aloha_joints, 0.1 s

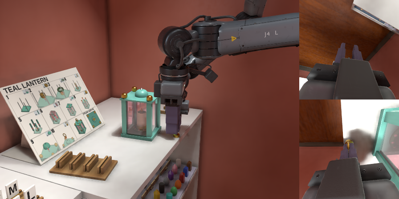R joints 7 16 -40 63 -30 -54 -36, 340 -166 40, 0 0 -100, 98 18 0, 6. L joints -38 -5 4 125 27 -87 -21, 201 290 244, 0 0 -100, 22 -98 0, 24. Torso joints 786. Base. Camera -16 927 522, 39 -87 -30, -91 -40 0
[-0.662, -0.090, 0.069, 2.184, 0.477, -1.513, -0.364, 0.25, 0.128, 0.287, -0.694, 1.092, -0.524, -0.939, -0.630, 0.06, 0.786, 0.000, 0.000, 0.000]

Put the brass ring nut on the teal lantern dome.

[-0.662, -0.089, 0.068, 2.184, 0.477, -1.513, -0.363, 0.25, 0.108, 0.303, -0.666, 1.158, -0.564, -0.978, -0.607, 0.00, 0.786, 0.000, 0.000, 0.000]
